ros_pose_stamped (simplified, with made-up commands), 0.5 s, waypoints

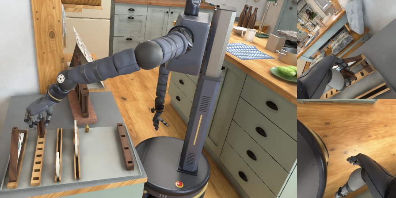R 121 -309 288, -65 17 -74, 69 -29 -67, 96, tips 15 -12 123, 21 106 124, 4 106 125, -13 107 122, -28 104 102. L 511 605 805, 1 0 -100, -88 -48 0, 21, tips 15 -29 124, 23 -65 125, 7 -64 125, -10 -40 58, -21 -40 52. Base. Camera -10 1325 1413, 14 -87 -48, -97 -22 12
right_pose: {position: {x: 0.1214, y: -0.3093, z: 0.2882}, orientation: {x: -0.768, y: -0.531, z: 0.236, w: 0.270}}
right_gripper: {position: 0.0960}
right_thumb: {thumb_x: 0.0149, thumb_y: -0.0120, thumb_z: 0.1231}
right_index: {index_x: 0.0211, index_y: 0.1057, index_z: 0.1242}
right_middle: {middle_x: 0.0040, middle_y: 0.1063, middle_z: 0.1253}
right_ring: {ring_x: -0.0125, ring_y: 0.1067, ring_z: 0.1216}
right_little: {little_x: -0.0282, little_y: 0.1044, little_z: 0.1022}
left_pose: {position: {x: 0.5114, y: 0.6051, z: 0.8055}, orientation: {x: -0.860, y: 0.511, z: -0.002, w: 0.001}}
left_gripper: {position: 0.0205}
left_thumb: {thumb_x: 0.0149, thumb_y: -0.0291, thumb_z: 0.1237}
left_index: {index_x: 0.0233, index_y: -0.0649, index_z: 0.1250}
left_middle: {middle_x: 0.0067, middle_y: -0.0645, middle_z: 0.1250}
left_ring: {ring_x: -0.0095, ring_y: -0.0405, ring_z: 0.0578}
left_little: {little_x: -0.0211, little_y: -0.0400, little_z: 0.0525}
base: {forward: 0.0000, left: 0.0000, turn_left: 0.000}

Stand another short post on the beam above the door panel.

right_pose: {position: {x: 0.1212, y: -0.3094, z: 0.2882}, orientation: {x: -0.768, y: -0.531, z: 0.236, w: 0.270}}
left_pose: {position: {x: 0.5011, y: 0.5148, z: 0.8819}, orientation: {x: -0.867, y: 0.498, z: 0.001, w: 0.002}}
left_gripper: {position: 0.0055}
left_thumb: {thumb_x: 0.0170, thumb_y: -0.0514, thumb_z: 0.1163}
left_index: {index_x: 0.0218, index_y: -0.0535, index_z: 0.1216}
left_middle: {middle_x: 0.0060, middle_y: -0.0530, middle_z: 0.1205}
left_ring: {ring_x: -0.0104, ring_y: -0.0425, ring_z: 0.0561}
left_little: {little_x: -0.0212, little_y: -0.0410, little_z: 0.0513}
